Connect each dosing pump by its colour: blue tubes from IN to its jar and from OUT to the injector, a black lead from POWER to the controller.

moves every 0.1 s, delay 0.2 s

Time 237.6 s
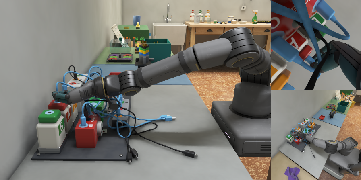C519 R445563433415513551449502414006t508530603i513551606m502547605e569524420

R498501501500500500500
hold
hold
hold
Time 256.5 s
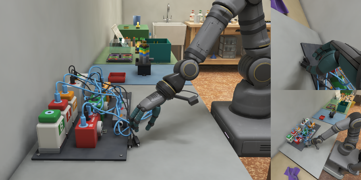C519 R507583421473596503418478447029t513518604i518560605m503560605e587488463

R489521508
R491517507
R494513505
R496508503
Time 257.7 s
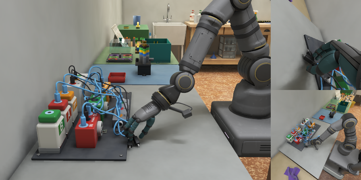C519 R503592424467594509420478444026t513519604i518559605m504558605e578491462

Rt499504500i500496500m500495500
Ri500496500m500495500
Rt500504500i500496500m500495500
Rt500504500i500496500m500495500
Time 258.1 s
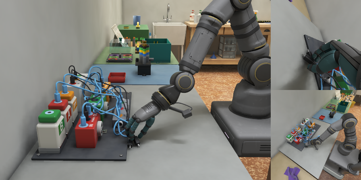C519 R503592424467594509420478444016t512524604i518554605m504552605e578491462

Rt500504500i500496500m500495500
Rt500504500i500496500m500495500
Rt500499500i500501500m500494500
Rt501505499i500497499m500498499
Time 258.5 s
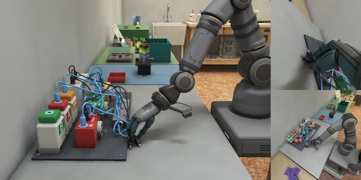C519 R503592424467594509420478444010t513526605i518551606m503547606e578491462

R500500501t501512496i500494497m500498497
Rt502518494i499489496m500495496
R500498501
R501490500
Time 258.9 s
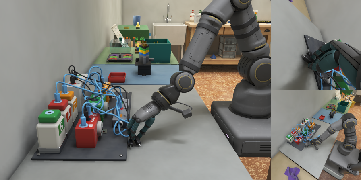C519 R503592424467594509420478444008t513528604i518550605m503546605e578491462

R501480500501500500500i500490497
R500466502503500502500m501495498
R497455505505501505500
R493450509508501509500
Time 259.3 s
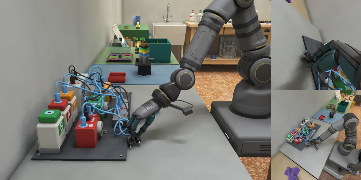C519 R503587424467594510420478444007t513528604i517550605m503546605e582489462

R488450513511502511500
R482452518514502512500
R476453523516503512500
R468454531519504513500
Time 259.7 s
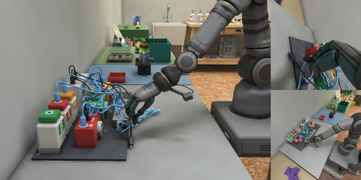C519 R500572427458588520422476443007t513528604i518549605m504546605e593486462

R461455539522505513500
R454460546526506513500
R448466552529508513500
R445478555533510512500
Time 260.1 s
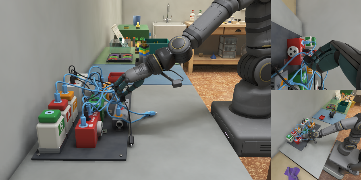C519 R488558438448575540422477441007t513527604i518549605m504546605e594486462

R445491556536512511500
R453510552539513508500
R463525545538514506500e444528488
R477534534530511504500
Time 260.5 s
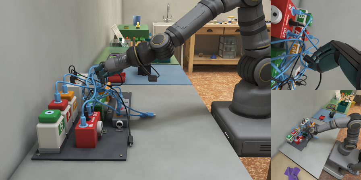C519 R472553456447549569418489444007t513528604i518549605m504546605e582490460

R488535525519507503500
R496526515
hold
hold
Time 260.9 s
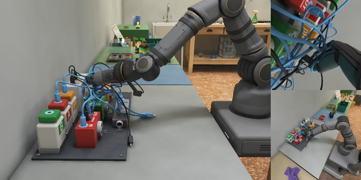C519 R466562465453527584413500451007t513528604i518549605m504546605e569497457

hold
hold
hold
R499506502
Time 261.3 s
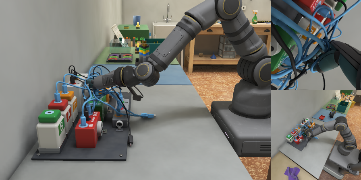C519 R466563466453526584413500451007t513528604i518549605m504546605e569498457

R498511503
R498515503
R498516503
hold
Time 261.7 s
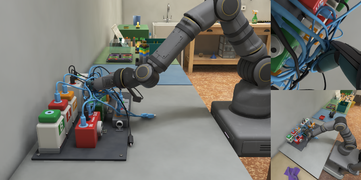C519 R466566466453526584413500451007t513528604i518549605m504546605e567499457

R499507502
hold
hold
hold
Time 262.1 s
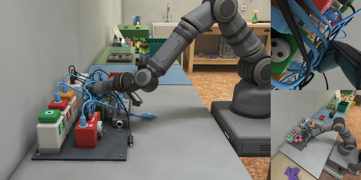C519 R466569466453526584413500451007t513528604i518549605m504546605e566500456

hold
hold
hold
R501500500504501502500
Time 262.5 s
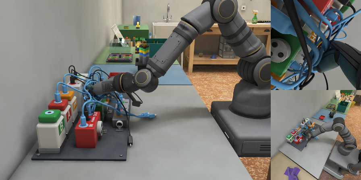C519 R466569467453526584413500451007t513528604i518549605m504546605e566500456

R502501498507501504500
R502503498507500504500
R501506499504500503500
R500508501
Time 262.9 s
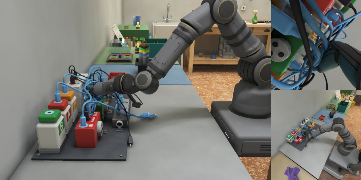C519 R466569466453521586412500452007t513528604i518549605m504546605e565501455

R499509501501500501500
R500508501
hold
R501503501
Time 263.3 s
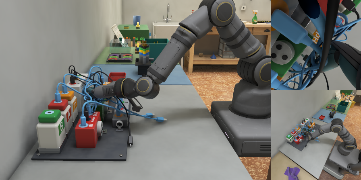C519 R466571466452519586412499452007t513528604i518550605m504546605e563503455

hold
hold
hold
R500504502
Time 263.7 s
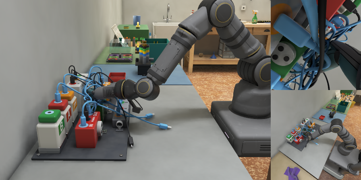C519 R466571466452519586412499452007t513528604i518550605m504546605e563503454

R500507502
R500511503
R501515503
R502518504
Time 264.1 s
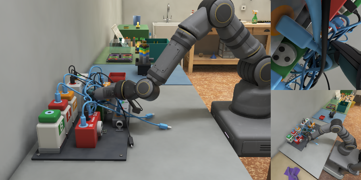C519 R466572466452519586412499452007t512528604i518550605m503546605e562503454

R502519505
R503517504
R503514502
R501506501
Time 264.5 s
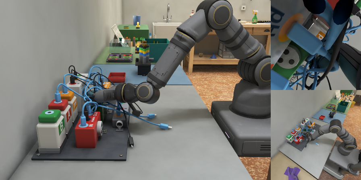C519 R466574466452518586413497452007t510529604i517551606m503547606e561505454

R499498501
R498495501
R498495501
hold
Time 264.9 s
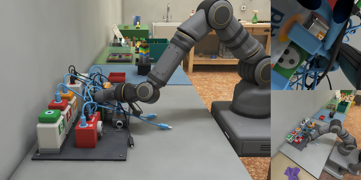C519 R466574466452519586412498452007t512530604i518551606m503548606e562504454

R499497501
hold
hold
Rt501514495
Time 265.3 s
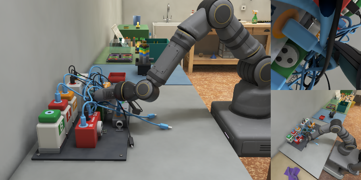C519 R466573466452519586412499452007t513529604i518551606m504547606e562504454

Rt500509497i499493497m500498498
Rt499500499i500501499m500505499
Rt499494500i500506500m500509500
Rt499493500i500506500m500510500
Rt499493500i500505500m500509500
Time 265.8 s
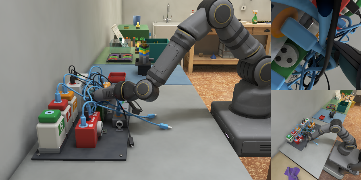C519 R466573466452519586412499452010t514528604i518552605m503549605e562504454

Rt499494501i500504500m500506500
Rt500495501
hold
hold
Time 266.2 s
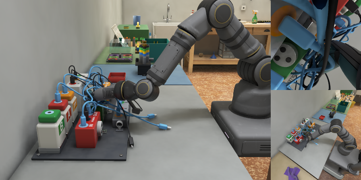C519 R466573466452519586412499452024t512522604i518558605m503559605e562503454

R504498494
R508495487t501504499i500498500
R511492480t501511498i499495499m500498500
R513492477t502516496i499491498m500496499
R513491476m500496499
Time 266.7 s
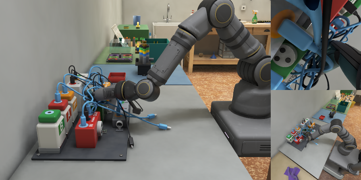C519 R467572464452519586412499452023t512523604i518557605m503559605e564502453

R513491476t501506498i500496499m500497499
R513491476t500499500i501500500m500499500
R513491476t499496502i501502501
R513491476t499491503i500506502m500502501
